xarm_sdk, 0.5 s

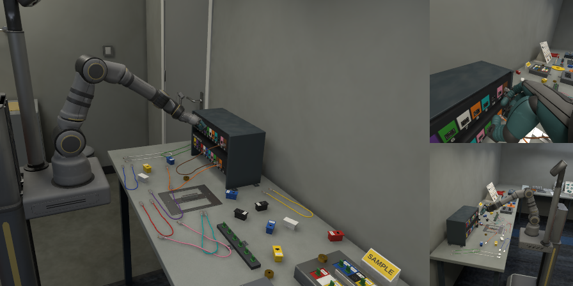R 590 15 232, 65 20 -73, 30 -95 0, 12, tips 14 22 91, 14 57 92, 5 36 62. Base. Camera -6 -1232 706, 44 82 -36, 89 -45 5
arm.set_servo_cartesian([590.2, 15.1, 231.9, 179.9, -43.3, 17.4])
arm.set_gripper_position(126)
arm.move_thumb(14.5, 22.1, 90.8)
arm.move_index(14.5, 57.1, 92.2)
arm.move_middle(5.4, 36.2, 61.9)
base.move(0.0, 0.0, 0.0)

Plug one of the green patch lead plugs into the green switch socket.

arm.set_servo_cartesian([590.7, 16.4, 231.6, 179.8, -43.3, 17.5])
arm.set_gripper_position(124)
arm.move_thumb(14.5, 21.9, 90.8)
arm.move_index(14.5, 57.2, 92.1)
arm.move_middle(5.4, 36.2, 62.0)
base.move(0.3, 146.4, 0.1)
